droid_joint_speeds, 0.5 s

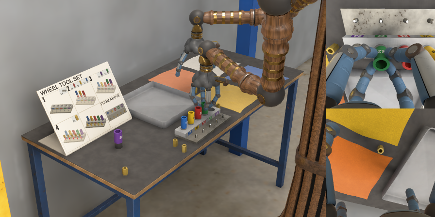R joints 42 51 -82 77 50 -88 -34, 735 -248 135, 0 0 -100, 39 92 0, 195, tips 0 -110 179, 146 0 157, 0 109 179, -146 0 157. L joints -85 17 66 96 -16 -103 -27, 524 -28 85, 0 1 -100, -73 68 1, 26, tips 0 24 178, 23 1 178, 1 -21 179, -23 1 178. Torso joints 602. Base. Camera -614 1698 1166, 55 -69 -47, -78 -63 0

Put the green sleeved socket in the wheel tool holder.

[0.00, 0.00, 0.00, 0.00, 0.00, 0.00, 0.00, 0.00, 0.000, 0.000, 0.000, 0.000, 0.000, 0.000, 0.000, 0.000, 0.000, 0.000, 0.000, 0.000, 0.00, 0.00, 0.00, 0.00, 0.00, 0.00, 0.00, 0.84, -0.002, 0.039, 0.017, 0.041, 0.002, 0.018, 0.003, -0.057, 0.029, -0.054, -0.002, 0.026, 0.000, 0.000, 0.000, 0.000]
